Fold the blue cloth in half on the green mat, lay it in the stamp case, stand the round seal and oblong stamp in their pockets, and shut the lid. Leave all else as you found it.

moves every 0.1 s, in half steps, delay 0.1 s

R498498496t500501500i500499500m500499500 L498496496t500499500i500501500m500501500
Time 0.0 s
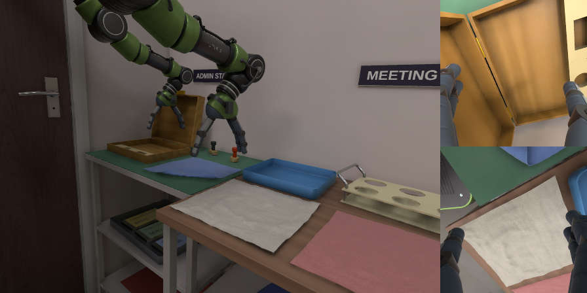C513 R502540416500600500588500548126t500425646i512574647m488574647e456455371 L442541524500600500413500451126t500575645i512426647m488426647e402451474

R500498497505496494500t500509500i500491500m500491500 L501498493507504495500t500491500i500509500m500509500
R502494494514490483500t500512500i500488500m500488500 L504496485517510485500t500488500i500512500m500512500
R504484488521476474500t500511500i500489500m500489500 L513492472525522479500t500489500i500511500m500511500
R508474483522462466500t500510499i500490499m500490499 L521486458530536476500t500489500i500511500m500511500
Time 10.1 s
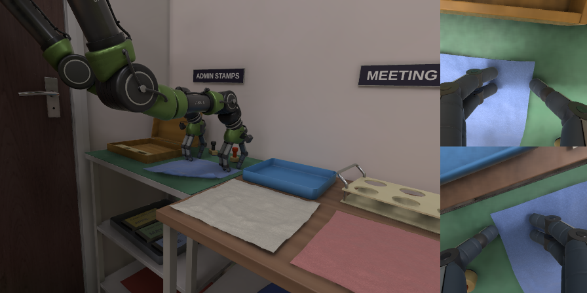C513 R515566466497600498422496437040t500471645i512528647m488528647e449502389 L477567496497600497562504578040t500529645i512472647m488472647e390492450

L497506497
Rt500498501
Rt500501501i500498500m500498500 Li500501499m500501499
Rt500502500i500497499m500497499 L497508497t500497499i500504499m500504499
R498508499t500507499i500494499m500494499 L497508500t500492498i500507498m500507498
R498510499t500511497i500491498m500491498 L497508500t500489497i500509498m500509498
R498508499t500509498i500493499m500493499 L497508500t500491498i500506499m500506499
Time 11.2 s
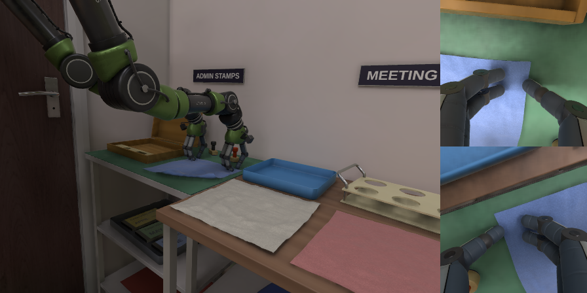C513 R516567467497600498422497437020t500480643i512517645m488517645e450502389 L478567497498600497562504578019t500518642i512481645m488482644e391492450

R498506499t500508498m500495499 L499506502t500495500i500506500m500505500
R502506501t500506499i500495499m500495499 L500506503
R503506503i500495499m500495499 L502506504t500497500i500507500m500504500
Rt500503500i500494499m500495499 L502506504t500496499i500508499m500504499
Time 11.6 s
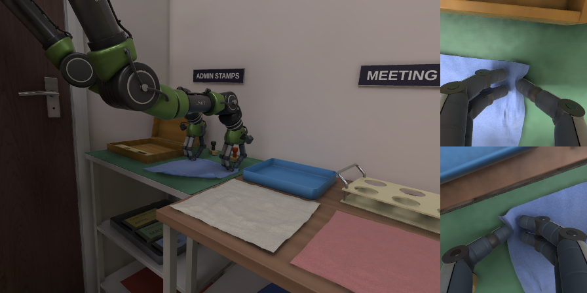C513 R515567466496600497422495437008t500489641i512515644m488513644e450502390 L477567496497600496562505578009t500511642i512483645m488487644e391491450

R505506504i500493499 L501506506i500509498m500504499
Rt500502500i500492499m500497500 Lt500497499i500510498
R505506504t500502500 L501506506t500498500i500511498m500503500
R505506504t500502500i500490498m500497500 L502506504
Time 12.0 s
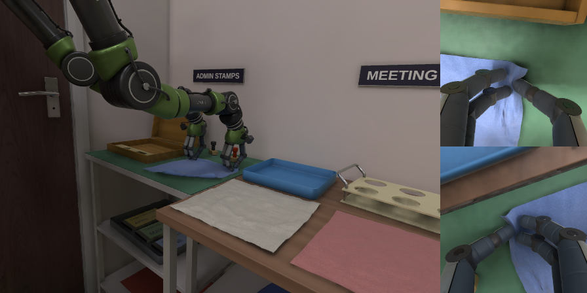C513 R516567467496600497422495438004t500492641i512516645m488509643e451501391 L478567497497600496562505578003t500508641i512483645m488491643e392490451

Rt500502500 L502506504t500498500i500510498
R504504501t500502499i500489497m500497499 Li500511498m500502500
Rt500502499i500489497m500497499 Lt500498500
Ri500490498m500496499 Lm500503499
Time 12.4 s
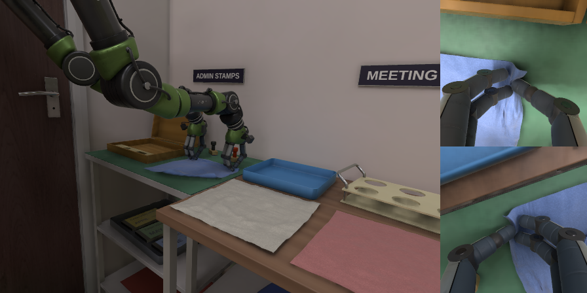C513 R516567467496600497422495438000t500494641i512514645m488508644e451501391 L478567497496600496562505578000t500506641i512485645m488493644e393490451

Rt500502500 Lt500498499i500512497
Lt500497499m500503499
Ri500496499m500495499 Li500512497
Rt500503499m500495499
Ri500495499m500495499 Lm500504499
R500500500 L499504502i500511497
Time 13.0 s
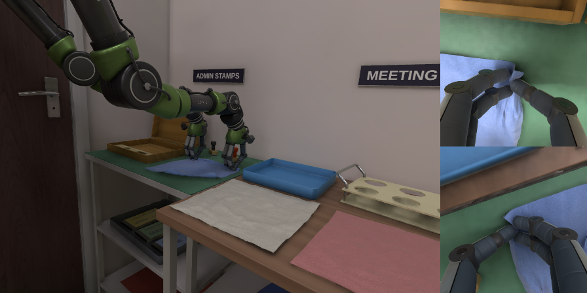C513 R516567467496600497422495437000t500494641i512508644m488508644e451501391 L478567497496600496562505578000t500505641i512487646m488493644e393490451

R498494499t500504499m500495499 L497496500
R495486496i500495498m500495499 L496486499t500497499
R491474492i500495498 L491472492i500506498m500505498
R484460485t500505498i500494498m500495498 L484460485t500496499i500506498
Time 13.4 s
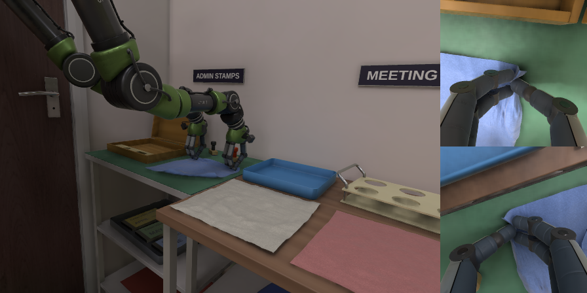C513 R517566467496600497422495437000t500494642i512507645m488506645e451501390 L478566497497600496562505578000t500505641i512492645m488493644e392491451

R481452479 L479452478
R480452476m500495498 L476454475
R482460478t500506498 L480460476t500495498i500506498
R485472483 L485472483m500505498
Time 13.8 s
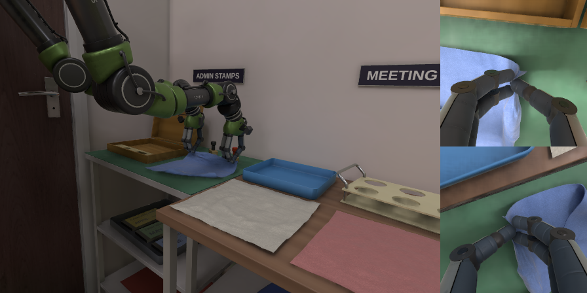C513 R513558463497600497422496437000t500494642i512506645m488506644e448503387 L475558494497600497562504578000t500505642i512493645m488494644e387495448

R490482490 L490482490
R494490495i500494498m500494498
L497494497
Rt500506497i500493497
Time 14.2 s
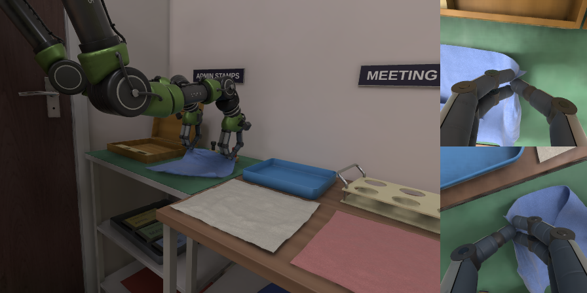C513 R512555462496600497422495437000t500494643i512506645m488506645e446504385 L474555492497600496562505578000t500505642i512493645m488494644e384497446

Rm500494498
Rt500507497
R497496497 L497496497
R493488492500502500500 L492488494
R485474483500504500500m500494497 L484476485
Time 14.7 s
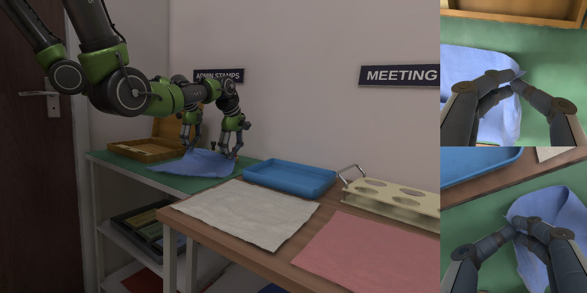C513 R512555462496600497422495437000t500495643i512506645m488505645e446504385 L473555492497600496562505578000t500505642i512493645m488494644e384497446

R476456473500506500500 L476456473
R465438461501510498500 L466438460501498498500
R458422450501512498500 L458420450
R453410444501514498500 L453412444
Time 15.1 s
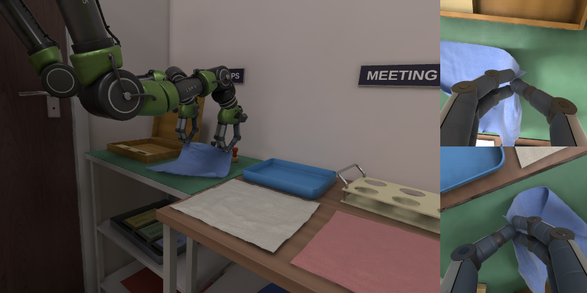C513 R508547457497600498419496441000t500495643i512506645m488505645e443506381 L469547487498600497562504578000t500505642i512493645m488494644e380499444

R450404441500514500500 L450406441500500500500
R450404441500514500500 L450406441
R450406441498514499500 L450404441500500500500
R451408443498512499500 L451408443
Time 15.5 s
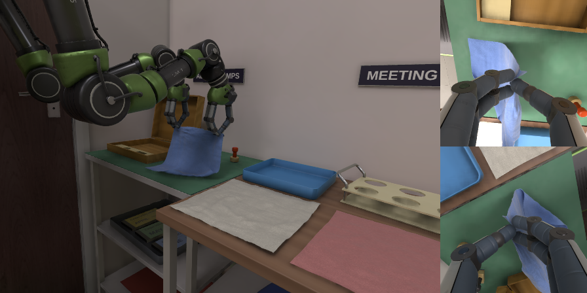C513 R499530446497600499415497448000t500495643i512506645m488505645e438508375 L461531476499600497562503579000t500505642i512493645m488494644e374503439

R455416448498512499500 L455416448
R463430457500510500500 L463432457502500501500
R472450467499508502500 L474450469
R484468479 L482468481
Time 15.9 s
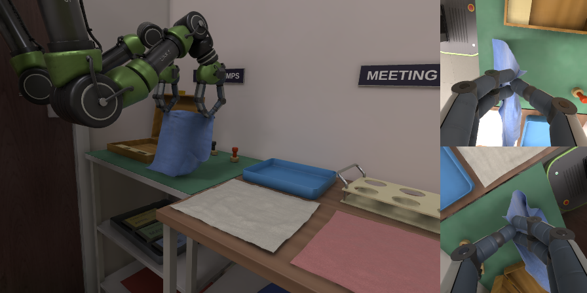C513 R492516438498600500411498454000t500495643i512506645m488505645e435509372 L454517468499600498562502579000t500505642i512493645m488494644e372504436

R490482490 L490482490
hold
hold
hold
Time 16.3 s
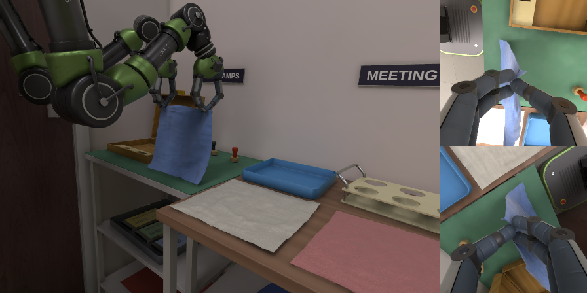C513 R491514436498600499411497455000t500495643i512506645m488505645e435509373 L453514466499600498562502579000t500505642i512493645m488494644e372504435

hold
R498500499
hold
hold
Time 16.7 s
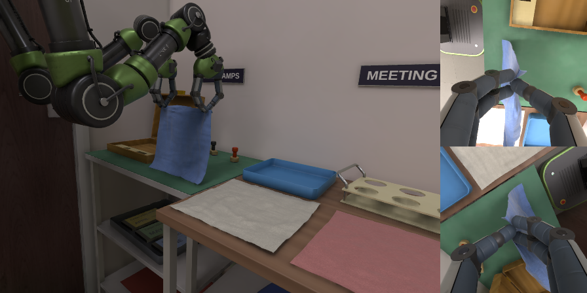C513 R491514436497600499411497455000t500495643i512506645m488505645e435509373 L453514466498600498562502579000t500505642i512493645m488494644e372504435

hold
hold
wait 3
R500504503 L500506503
R505512507 L504514508
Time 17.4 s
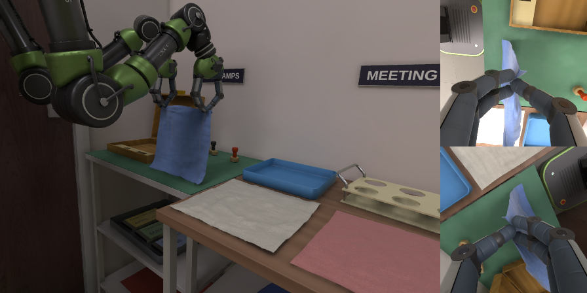C513 R491514436497600499411497455000t500495643i512506645m488505645e435509373 L453514466498600498562502579000t500505642i512493645m488494644e372504435

R512526517 L512528517
R520538526 L518538525
R528552535 L527550537
R536558545 L535558546
